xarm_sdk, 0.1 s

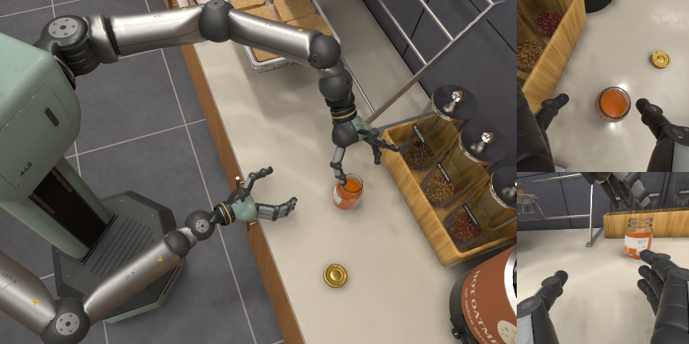R 624 239 920, 56 82 -9, 82 -57 0, 98, tips 0 -59 145, 23 57 147, 0 57 147, -23 57 147. L 800 339 1003, 55 -33 -76, -52 -85 0, 93, tips 0 56 145, 23 -103 129, 0 -55 147, -23 -103 129. Camera 773 -217 1902, -20 43 -88, 90 43 1
right.set_servo_cartesian([623.8, 239.0, 920.5, 177.4, -84.8, 58.1])
right.set_gripper_position(662)
right.move_thumb(0.0, -58.8, 144.9)
right.move_index(23.0, 57.2, 146.8)
right.move_middle(0.0, 57.2, 146.8)
right.move_ring(-23.0, 57.2, 146.8)
left.set_servo_cartesian([799.7, 339.5, 1003.4, -179.8, -40.2, -31.4])
left.set_gripper_position(629)
left.move_thumb(0.0, 56.0, 144.9)
left.move_index(23.0, -103.0, 128.8)
left.move_middle(0.0, -55.0, 146.8)
left.move_ring(-23.0, -103.0, 128.9)

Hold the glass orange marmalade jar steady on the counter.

right.set_servo_cartesian([623.3, 239.1, 920.7, 177.0, -84.8, 58.5])
right.set_gripper_position(667)
right.move_thumb(0.0, -59.1, 144.6)
right.move_index(23.0, 57.8, 146.5)
right.move_middle(0.0, 57.8, 146.5)
right.move_ring(-23.0, 57.8, 146.5)
left.set_servo_cartesian([786.3, 330.0, 995.2, -179.8, -40.2, -31.5])
left.set_gripper_position(571)
left.move_thumb(0.0, 55.0, 144.9)
left.move_index(23.0, -102.0, 128.8)
left.move_middle(0.0, -54.0, 146.8)
left.move_ring(-23.0, -102.0, 128.8)
